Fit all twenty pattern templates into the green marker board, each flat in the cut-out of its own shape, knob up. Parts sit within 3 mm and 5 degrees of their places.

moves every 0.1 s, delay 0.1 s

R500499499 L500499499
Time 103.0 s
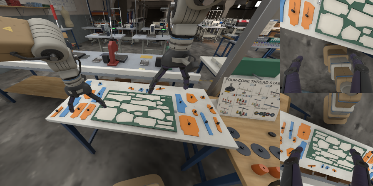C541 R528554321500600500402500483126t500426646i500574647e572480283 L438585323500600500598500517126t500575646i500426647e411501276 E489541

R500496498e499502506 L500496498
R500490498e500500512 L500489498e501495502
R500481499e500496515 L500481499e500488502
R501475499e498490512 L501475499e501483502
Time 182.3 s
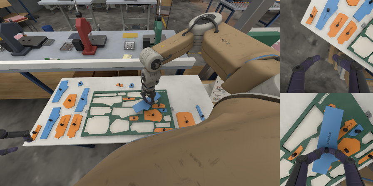C556 R505631320501600500562500421008t500488645i500513646e548537337 L383603259500600500578500562033t500525646i500475647e368513212 E472556

R436499477500533501500e435499480
R441500479501531501500
R458509484500522501500
R477519490500513501500
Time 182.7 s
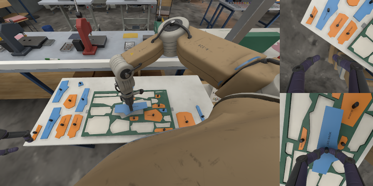C556 R481633312501600500524499403008t500488645i500513646e525539328 L383603259500600500578500562033t500525646i500475647e368513212 E472556

R493520497500505501500
R499515500
R502508500501500501500
hold
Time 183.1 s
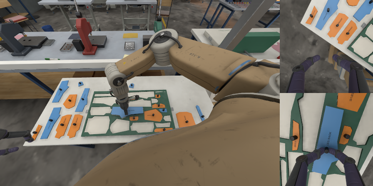C556 R478639311501600500519500402008t500488645i500513646e522544326 L383603259500600500578500562033t500525646i500475647e368513212 E472556

hold
R501498500
hold
R502499500499501500500
R503500501
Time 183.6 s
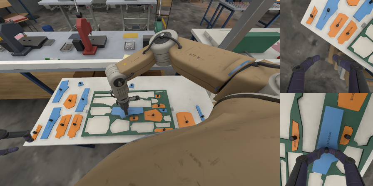C556 R478640311500600500519500402008t500488645i500513646e522544326 L383603259500600500578500562033t500525646i500475647e368513212 E472556

R502501500499500500500
R502502500
R501502499
R501503500
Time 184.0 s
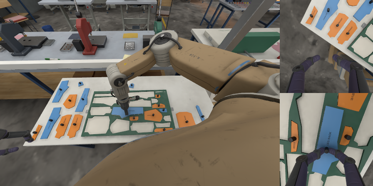C556 R479641311501600499519499402008t500488645i500513646e523545326 L383603259500600500578500562033t500525646i500475647e368513212 E472556

R502502500
R502502500
hold
hold
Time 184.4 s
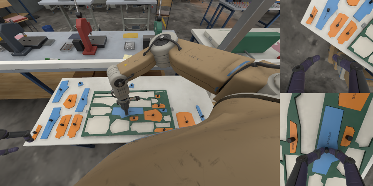C556 R478642312500600499519499402008t500489645i500513646e523546326 L383603259500600500578500562033t500525646i500475647e368513212 E472556

R502496499
R502494499
R501492499
R501492500
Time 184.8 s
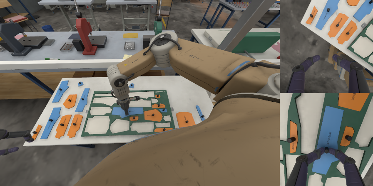C556 R479641311501600499519499402008t500488645i500513646e523545326 L383603259500600500578500562033t500525646i500475647e368513212 E472556

hold
hold
hold
hold
hold
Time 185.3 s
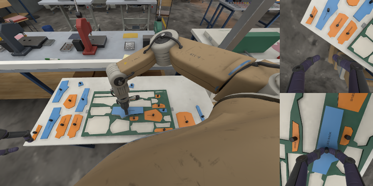C556 R479639311501600499519499402008t500488645i500513646e523544326 L383603259500600500578500562033t500525646i500475647e368513212 E472556

R502498499
hold
R502499500
R502499500
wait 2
R501499499
R501500499
R501502500
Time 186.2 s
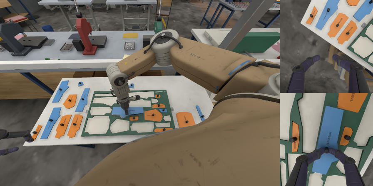C556 R479640311501600499519499402008t500488645i500513646e523544326 L383603259500600500578500562033t500525646i500475647e368513212 E472556

R501502500
R501502499
R501503499
R502503499
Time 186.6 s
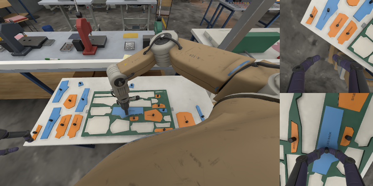C556 R479641312501600499519499402008t500488645i500513646e523546326 L383603259500600500578500562033t500525646i500475647e368513212 E472556

R502502500
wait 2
Rt500507498i500488495
R502499499t500502499i500496498
R502497499t500499500i500501500
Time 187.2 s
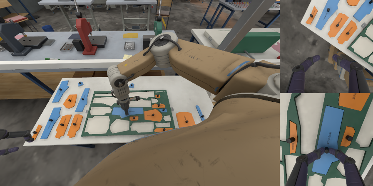C556 R479642312500600499519499402008t500488646i500513646e523546326 L383603259500600500578500562033t500525646i500475647e368513212 E472556

R502495500t500497500i500503500
R501487500t500495500i500505500
R501479499t500487500i500512500
R501472499t500489500i500510500
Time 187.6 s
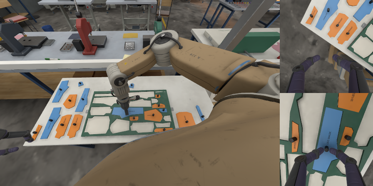C556 R479637312500600499519499402020t500482646i500518646e523543327 L383603259500600500578500562033t500525646i500475647e368513212 E472556

R502471500i500507500e498475502
R501474500e496473501
R501481499
R502490499
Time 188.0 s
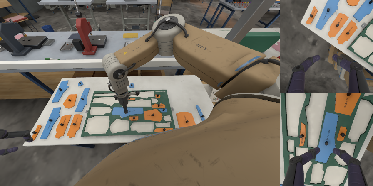C556 R479627312500600499519499402034t500474646i500525646e524533328 L383602259500600500578500562033t500525646i500475647e368512212 E472556

hold
hold
R501499499
B501501500
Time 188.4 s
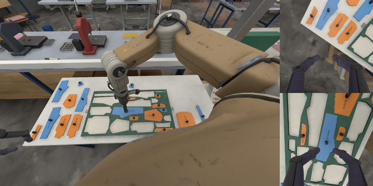C556 R479626312501600499519499402035t500474646i500525646e524532328 L383602259500600500578500562033t500525646i500475647e368512212 E472556

B503506497
B507517492
B512529487
B517540481
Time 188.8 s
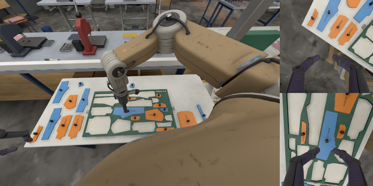C556 R478626312500600499519499402035t500474646i500525646e522532328 L382602259499600500578500562033t500525646i500475647e366512212 E472556

R498499499500500499500 B522549477
B525555475
B525557474
B526559473
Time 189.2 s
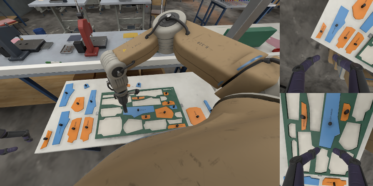C556 R479626312501600499519498402035t500474646i500525646e523532327 L383603259500600500578500562033t500525646i500475647e368512212 E472556

B524556474
B522552476
B518542480
B514531485
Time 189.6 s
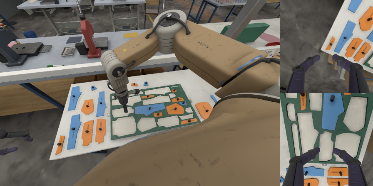C556 R480626312501600499519499402035t500474646i500525646e525532328 L383603259500600500578500562033t500525646i500475647e369512212 E472556

B509519491
hold
hold
hold
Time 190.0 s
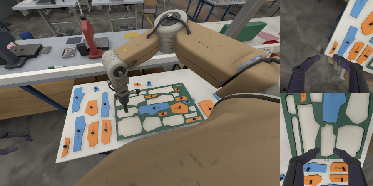C556 R479626312501600499519499402035t500474646i500525646e524532328 L383602259500600500579500562033t500525646i500475647e368512212 E472556

hold
hold
hold
hold
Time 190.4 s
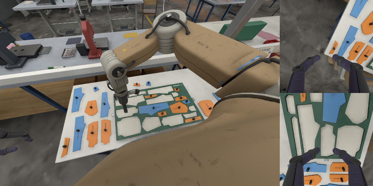C556 R479626312501600499519499402035t500474646i500525646e524532328 L383602259500600500578500562033t500525646i500475647e368512212 E472556

hold
R514499501
R528499502
R543500504
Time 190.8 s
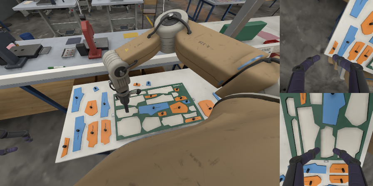C556 R484626312501600499519499402035t500474646i500525646e528532330 L383602259500600500578500562033t500525646i500475647e368512212 E472556

R553500506
R561500506
R567500507
R569501507e563498510
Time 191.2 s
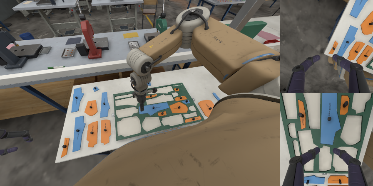C556 R508626315500600499519499402035t500474646i500525646e550532337 L383602259500600500578500562033t500525646i500475647e368512212 E472556

R569501507e566498504
R571500507500500500500e572500497
R570500507e576500488
R571501507 L501499499
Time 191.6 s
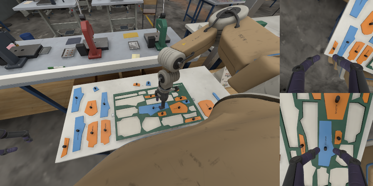C556 R537627317500600499519499402035t500474646i500525646e580532335 L382602259500600500578500562033t500525646i500475647e368512211 E472556

R570501507
R569501507
R569500507501500499500
R568500507
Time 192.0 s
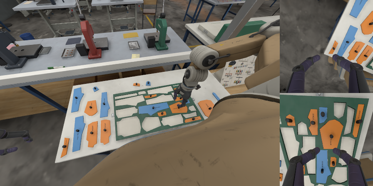C556 R566628321499600499519499402035t500474646i500525646e613535316 L382602259500600500578500562033t500525646i500475647e367513212 E472556

R568501507
R569501506
R569501506e524499451
R570500507e516493460
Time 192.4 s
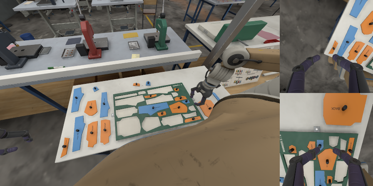C556 R594629323499600499519499402035t500474646i500525646e629538290 L382602259500600500578500562033t500525646i500475647e367513212 E472556

R571499507e510493469
R570500507e506497478
R568500507e502497487
R568500508e501498499
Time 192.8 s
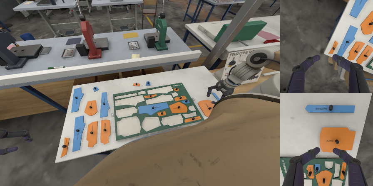C556 R623629326499600499519499402035t500474646i500525646e632536280 L382602259500600500578500562033t500525646i500475647e367513212 E472556

R564501507e498498507
R551506506501500499500e498500514
R536511504
R519513503
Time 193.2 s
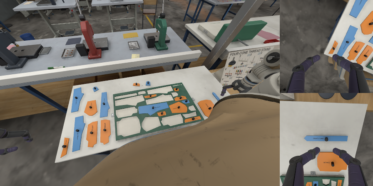C556 R645632328499600499519500402035t500474646i500525646e631535284 L382602259500600500578500562033t500525646i500475647e367513212 E472556

R506513501
R499507500
hold
hold
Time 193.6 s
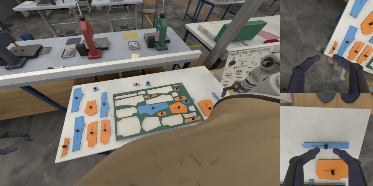C556 R647636329500600500519500402035t500474646i500525646e630536286 L382602259500600500578500562033t500525646i500475647e367513212 E472556

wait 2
R499499499
R498499499
R498498499
hold
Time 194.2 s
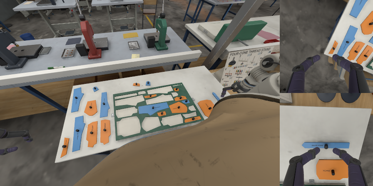C556 R646636329500600500519500402035t500474646i500525646e630536286 L382602259500600500578500562033t500525646i500475647e367513212 E472556

hold
hold
R499505499t500504500i500495500
R498512499
R498514499t500504500
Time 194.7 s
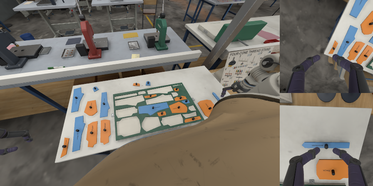C556 R646638329500600500519500402031t500476646i500524646e630537288 L382602259500600500578500562033t500525646i500475647e367513212 E472556

R499512498t500504500i500495500
R500508498t500504500i500495500
R500503499t500504500i500495500
Rt500504500i500495500
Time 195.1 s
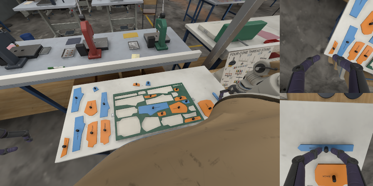C556 R646643329500600500519500402020t500481646i500518646e629537290 L382602259500600500578500562033t500525646i500475647e367512212 E472556

Rt500504500i500495500
Rt500504500i500495500
Rt500504500i500495500
Rt500502500i500499500
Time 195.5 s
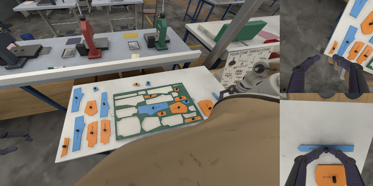C556 R646643329500600500519500402010t500486646i500513647e629537290 L382602259500600500578500562033t500525646i500475647e367513212 E472556

Rt500503499i500494498
Rt500507497i500488495
Rt500510495i500484492
R499497499i500485493
R499490499t500510496i500484493
R499481498t500507498i500490496
R495471498500501500500t500504499i500494498
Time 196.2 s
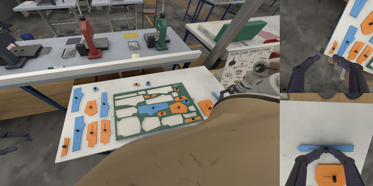C556 R646641329500600500519500402008t500487645i500511646e630536287 L382602259500600500578500562033t500525646i500475647e367512212 E472556

R489466499500503500500t500506498i500492497
R468474501500508500500t500507497i500490496e504501487
R447488502500514500500t500508497i500488495
R434495504500517500500t500509496i500487494
